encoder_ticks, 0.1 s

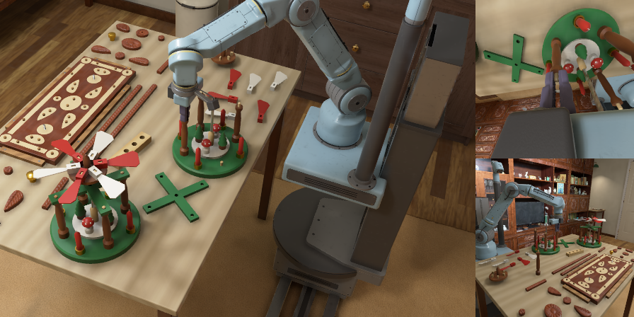R joints -39 30 11 82 -29 81 28, 443 396 162, 1 0 -100, 0 -100 0, 6. Torso joints 372. Base. Camera -42 1494 1163, 20 -69 -69, -93 -35 8
1602,2392,2170,2976,1715,2972,2364,6,372,0,0,2048

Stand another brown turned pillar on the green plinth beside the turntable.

1602,2389,2170,2978,1717,2969,2365,16,372,0,0,2048
